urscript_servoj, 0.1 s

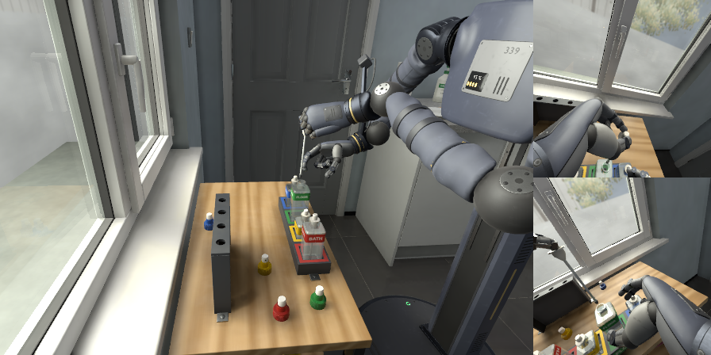R joints -20 52 -35 133 -38 -59 149, 401 -225 177, 66 49 -57, 60 -80 1, 63, tips 14 7 124, 24 85 126, 6 86 125, -10 40 66, -21 39 60. L joints 55 13 -76 112 13 -61 118, 462 -188 329, 2 -82 -57, -100 -3 0, 1, tips 15 -34 124, 16 -56 125, 7 -45 63, -10 -42 57, -22 -42 51. Torso joints 777. Camera 776 546 556, -25 -86 -44, -97 26 3
servoj([-0.3493, 0.9152, -0.6059, 2.3151, -0.6643, -1.0316, 2.6048]) # right
rq_move(87) # right
set_thumb([0.014, 0.007, 0.124]) # right
set_index([0.024, 0.085, 0.126]) # right
set_middle([0.006, 0.086, 0.125]) # right
set_ring([-0.010, 0.040, 0.066]) # right
set_little([-0.021, 0.039, 0.060]) # right
servoj([0.9544, 0.2195, -1.3318, 1.9537, 0.2310, -1.0700, 2.0534]) # left
rq_move(251) # left
set_thumb([0.015, -0.034, 0.124]) # left
set_index([0.016, -0.056, 0.125]) # left
set_middle([0.007, -0.045, 0.063]) # left
set_ring([-0.010, -0.042, 0.057]) # left
set_little([-0.022, -0.042, 0.051]) # left
set_torso([0.777])

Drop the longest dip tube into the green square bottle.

rq_move(86) # right
servoj([0.9239, 0.2227, -1.3430, 1.9523, 0.1960, -1.0572, 2.0574]) # left
rq_move(255) # left
set_thumb([0.016, -0.045, 0.120]) # left
set_index([0.018, -0.046, 0.121]) # left
set_ring([-0.011, -0.042, 0.056]) # left
set_little([-0.021, -0.042, 0.051]) # left
